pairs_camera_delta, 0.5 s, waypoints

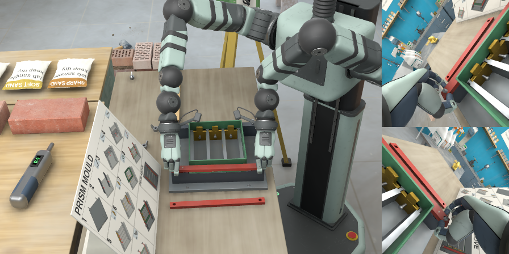R -44 128 1455, 3 79 61, 1 61 -80, 7, tips 15 25 91, 16 52 92, 5 38 52, -8 36 47. L 201 121 1448, 4 79 61, 9 -62 78, 7, tips 15 -25 91, 15 -52 92, 5 -38 53, -8 -35 47. Base. Camera 1065, -5 -78 -63

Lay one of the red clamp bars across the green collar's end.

R: position x=+3 y=+2 z=+2 rotation rx=-0.4 ry=-0.3 rz=-0.1 grip=-7 thumb thumb_x=+2 thumb_y=+9 thumb_z=-4 index index_x=+1 index_y=-9 index_z=-5 middle middle_x=+0 middle_y=+0 middle_z=+0 ring ring_x=+0 ring_y=+0 ring_z=+0 | L: position x=-1 y=+2 z=+2 rotation rx=-0.1 ry=-0.1 rz=+0.2 grip=-7 thumb thumb_x=+1 thumb_y=-9 thumb_z=-4 index index_x=+1 index_y=+9 index_z=-5 middle middle_x=+0 middle_y=+0 middle_z=+0 ring ring_x=+0 ring_y=+1 ring_z=+0 | base forward=+0 left=+0 turn_left=+0.0
